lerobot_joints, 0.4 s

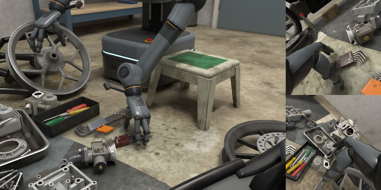R joints 61 37 -58 89 -142 74 -118, 606 -8 290, 0 0 -100, 100 0 0, 96, tips 17 -13 122, 29 106 124, 6 107 125, -13 40 67. L joints 49 51 -104 75 29 -57 151, 561 382 28, 14 -3 -99, -33 -94 -2, 96, tips 17 13 122, 29 -104 124, 6 -106 125, -13 -40 66. Torso joints 49. Camera 1140 906 539, -70 -58 -42, -64 77 1
{"right_j1.pos": 60.8, "right_j2.pos": 37.2, "right_j3.pos": -58.2, "right_j4.pos": 88.7, "right_j5.pos": -141.8, "right_j6.pos": 74.3, "right_j7.pos": -118.5, "right_grip.pos": 100, "right_thumb_x.pos": 16.8, "right_thumb_y.pos": -13.0, "right_thumb_z.pos": 121.8, "right_index_x.pos": 29.1, "right_index_y.pos": 105.9, "right_index_z.pos": 123.5, "right_middle_x.pos": 5.6, "right_middle_y.pos": 107.0, "right_middle_z.pos": 124.6, "right_ring_x.pos": -13.1, "right_ring_y.pos": 40.1, "right_ring_z.pos": 67.0, "left_j1.pos": 48.8, "left_j2.pos": 51.4, "left_j3.pos": -103.6, "left_j4.pos": 75.1, "left_j5.pos": 29.2, "left_j6.pos": -57.2, "left_j7.pos": 151.4, "left_grip.pos": 100, "left_thumb_x.pos": 17.0, "left_thumb_y.pos": 13.3, "left_thumb_z.pos": 121.6, "left_index_x.pos": 28.9, "left_index_y.pos": -104.3, "left_index_z.pos": 124.1, "left_middle_x.pos": 5.6, "left_middle_y.pos": -106.4, "left_middle_z.pos": 124.6, "left_ring_x.pos": -13.1, "left_ring_y.pos": -40.3, "left_ring_z.pos": 66.3, "t1.pos": 48.8}

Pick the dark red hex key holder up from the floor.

{"right_j1.pos": 60.8, "right_j2.pos": 37.2, "right_j3.pos": -58.2, "right_j4.pos": 88.7, "right_j5.pos": -141.8, "right_j6.pos": 74.3, "right_j7.pos": -118.5, "right_grip.pos": 100, "right_thumb_x.pos": 16.8, "right_thumb_y.pos": -12.7, "right_thumb_z.pos": 121.9, "right_index_x.pos": 29.1, "right_index_y.pos": 105.9, "right_index_z.pos": 123.5, "right_middle_x.pos": 5.6, "right_middle_y.pos": 107.0, "right_middle_z.pos": 124.6, "right_ring_x.pos": -12.9, "right_ring_y.pos": 40.1, "right_ring_z.pos": 66.9, "left_j1.pos": 47.8, "left_j2.pos": 50.0, "left_j3.pos": -103.5, "left_j4.pos": 71.6, "left_j5.pos": 25.4, "left_j6.pos": -51.8, "left_j7.pos": 152.0, "left_grip.pos": 73, "left_thumb_x.pos": 17.0, "left_thumb_y.pos": -5.7, "left_thumb_z.pos": 123.6, "left_index_x.pos": 27.5, "left_index_y.pos": -91.9, "left_index_z.pos": 124.8, "left_middle_x.pos": 5.6, "left_middle_y.pos": -90.6, "left_middle_z.pos": 124.6, "left_ring_x.pos": -13.2, "left_ring_y.pos": -40.4, "left_ring_z.pos": 65.8, "t1.pos": 48.8}
